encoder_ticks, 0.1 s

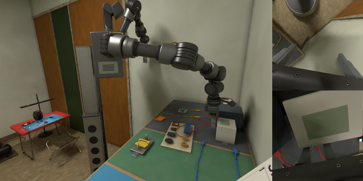R joints 79 31 -106 59 -65 -1 157, 619 -363 902, 6 -4 -100, -60 -80 0, 27. L joints 156 -13 139 138 29 28 159, 352 355 1241, 0 0 -100, 0 100 0, 110. Torso joints 867. Base. Camera 139 -1019 1284, 8 97 -23, 99 -9 -4
2946,2399,841,2723,1311,2036,3837,27,3820,1897,3629,3618,2377,2364,3854,110,867,0,0,2048

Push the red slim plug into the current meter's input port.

2946,2399,840,2722,1312,2036,3836,27,3820,1897,3630,3617,2377,2365,3855,110,867,0,0,2048
